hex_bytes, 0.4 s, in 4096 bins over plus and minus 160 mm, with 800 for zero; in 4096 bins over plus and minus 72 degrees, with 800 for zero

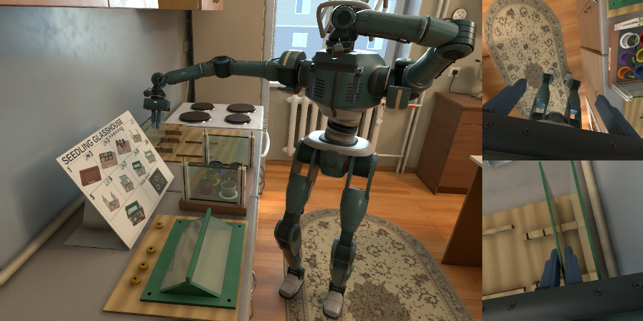R -382 485 1388, -6 91 -42, -100 -3 10, 9. L 267 218 921, 0 100 0, -87 0 49, 110. Base. Camera 596, 1 42 91, 100 -2 0

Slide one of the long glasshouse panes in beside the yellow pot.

7F98007FF800800800FFF800800800800800800000800800800
